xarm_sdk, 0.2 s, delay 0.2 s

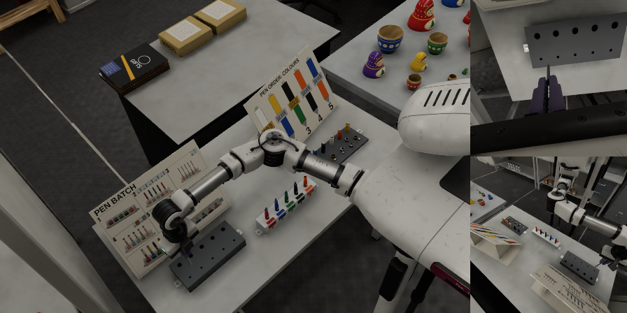R 617 459 186, 1 0 -100, 9 -100 0, 5. Base. Camera -41 640 1362, 54 -35 -77, -66 -74 -13
arm.set_servo_cartesian([616.6, 459.2, 186.0, 179.8, -0.3, 4.9])
arm.set_gripper_position(36)
base.move(0.0, 0.0, 0.0)

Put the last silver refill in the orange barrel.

arm.set_servo_cartesian([611.7, 362.4, 212.5, 179.7, -0.1, 4.9])
arm.set_gripper_position(0)
